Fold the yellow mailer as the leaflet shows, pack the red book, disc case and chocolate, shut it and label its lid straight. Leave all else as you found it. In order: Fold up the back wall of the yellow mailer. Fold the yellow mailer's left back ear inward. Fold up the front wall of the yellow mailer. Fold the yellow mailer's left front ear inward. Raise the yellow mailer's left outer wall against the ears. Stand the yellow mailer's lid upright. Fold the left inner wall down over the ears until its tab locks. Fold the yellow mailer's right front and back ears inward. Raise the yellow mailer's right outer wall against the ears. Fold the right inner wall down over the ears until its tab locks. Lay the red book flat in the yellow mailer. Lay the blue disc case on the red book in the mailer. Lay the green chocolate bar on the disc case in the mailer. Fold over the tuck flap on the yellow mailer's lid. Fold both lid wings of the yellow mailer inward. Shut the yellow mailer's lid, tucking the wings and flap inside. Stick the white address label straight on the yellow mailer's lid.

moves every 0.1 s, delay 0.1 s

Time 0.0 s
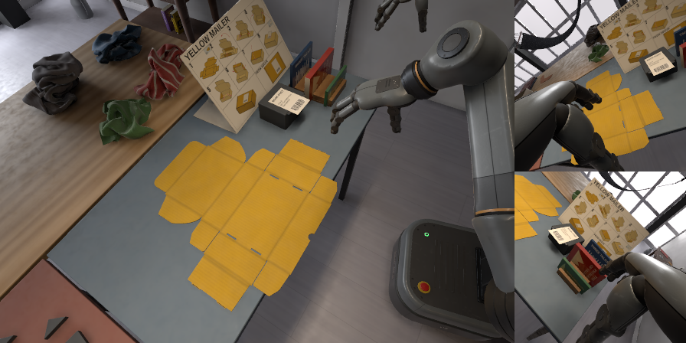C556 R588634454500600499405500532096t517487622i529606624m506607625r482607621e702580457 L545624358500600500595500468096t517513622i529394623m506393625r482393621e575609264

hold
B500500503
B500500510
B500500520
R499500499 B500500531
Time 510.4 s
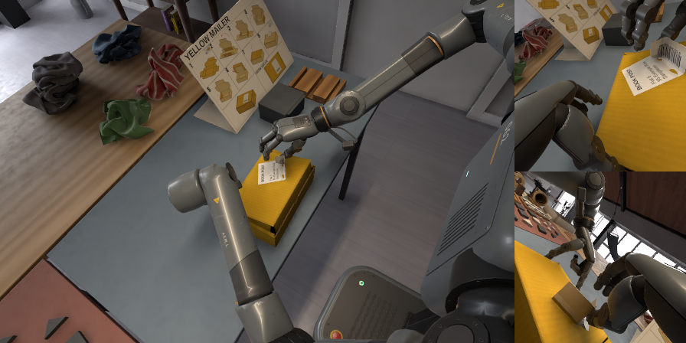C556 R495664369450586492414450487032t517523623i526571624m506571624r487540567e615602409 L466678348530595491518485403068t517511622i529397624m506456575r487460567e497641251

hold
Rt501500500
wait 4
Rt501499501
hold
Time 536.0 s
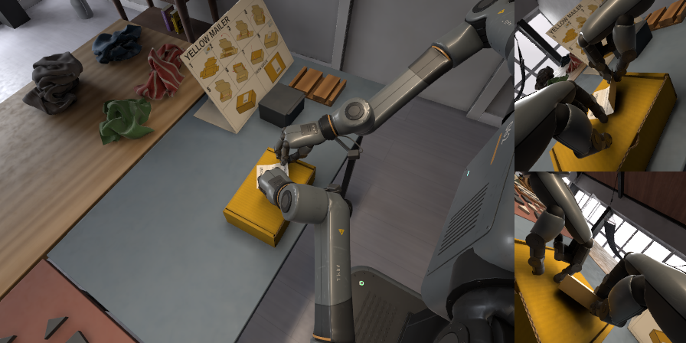C556 R500671369455589497411455495000t517534623i523546623m506547625r486543556e617605407 L495675347494599512548514413006t517470623i525438625m506456575r487460567e517651232

R497498500
R496499500500500498500t503516495i499490495m500493496
R497499500500500498500t503515495m500494496
R498498501
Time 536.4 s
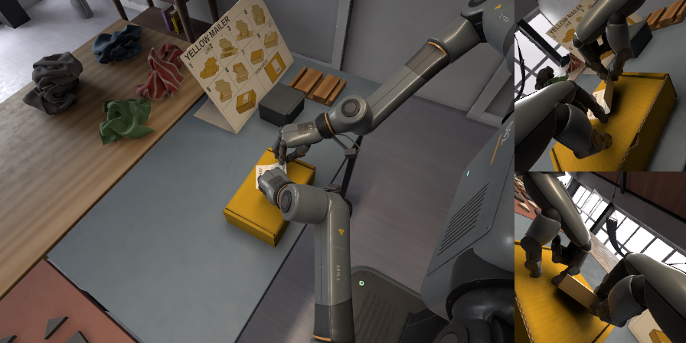C556 R499670369459591497409458496000t517534623i523546623m506547625r486543556e614602409 L495675347493599512548514413006t517470623i525438625m506456575r487460567e517651232

R499500501500501499500
Lt499503501
hold
hold
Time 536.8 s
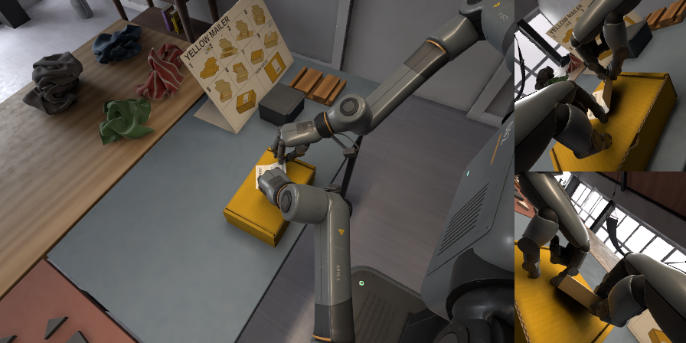C556 R499669369460591498409459496000t517535623i523546623m506547625r486543556e613601409 L495675347494599512548514413006t517470623i525438625m506456575r487460567e517651232

L499501500
L499496500
L499490500t500503501
L498487499501501501500t500499500
L492489497501504501500t500498500
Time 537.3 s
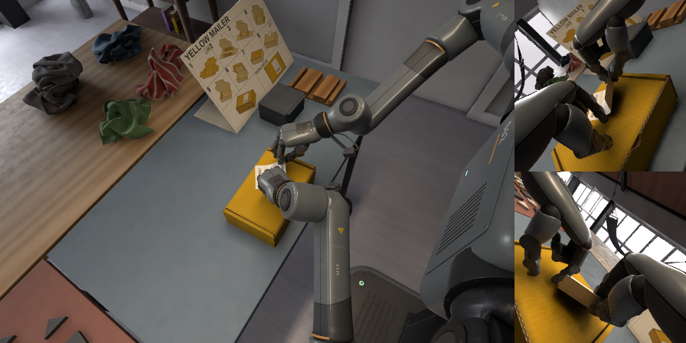C556 R498670369460591498409460496000t517535623i523546623m506547625r486543556e613601409 L495673347494599512548514413009t516472624i525438625m506456575r487460567e516651232

L485493495502507501500
L481495494502508501500
L479495493502508500500
L480495493502509500500
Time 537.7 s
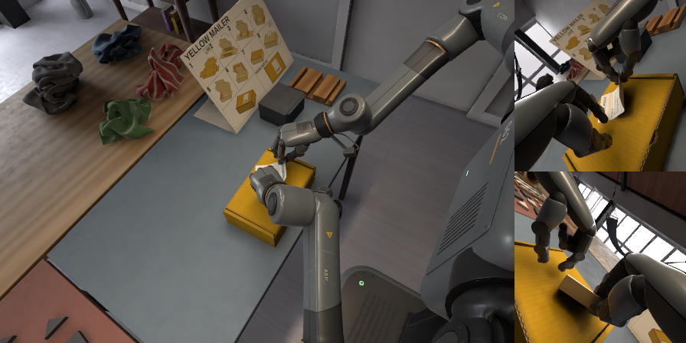C556 R499669369460591498409459496000t517535623i523546623m506547625r486543556e613601409 L489670345493599515540516410007t516470624i525438625m506456575r487460567e511648229

L482495494502509501500
L481494494502508501500
L482495494502507500500
L489497496502505500500
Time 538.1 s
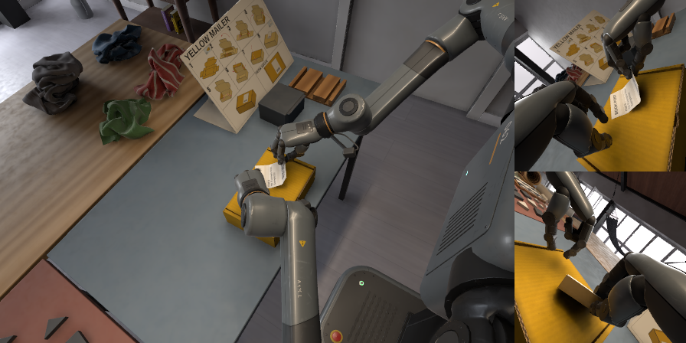C556 R499669369460591498409459496000t517535623i523546623m506547625r486543556e613601409 L481667342494598519528520406007t516470624i525438625m506456575r487460567e504642223

hold
hold
hold
L500500500
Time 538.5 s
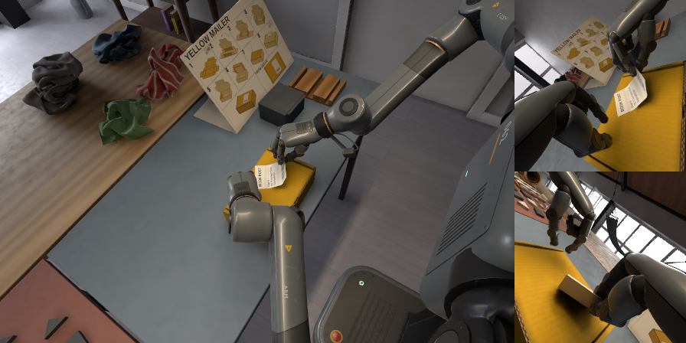C556 R499669369460591498409460496000t517535623i523546623m506547625r486543556e613601409 L478666341495598521523521405007t516470624i525438625m506456575r487460567e502640221

hold
R499498498500503500500
R499497497500507500500
R499497496500509500500
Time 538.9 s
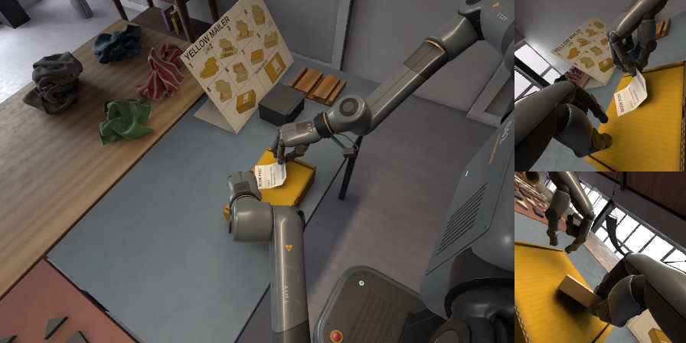C556 R498669369460591498409460498000t517535623i523546623m506547625r486543556e613601409 L478666341495598521523521405007t516470624i525438625m506456575r487460567e502640221

R499497496500510500500
R498498496500510500500
R498499495500509500500
R499500495501509500500e490507499
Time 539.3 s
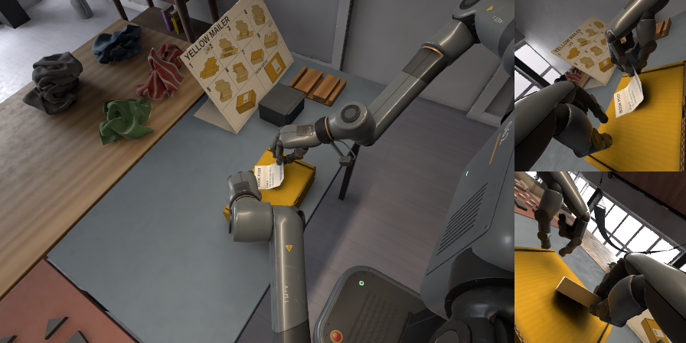C556 R498668367460591504409460511000t517535623i523546623m506547625r486543556e610603409 L478666341495598521523521405007t516470624i525438625m506456575r487460567e502640221

R499500495500509500500
R498500495500509500500
R499501495500509500500
R500501495501508500500
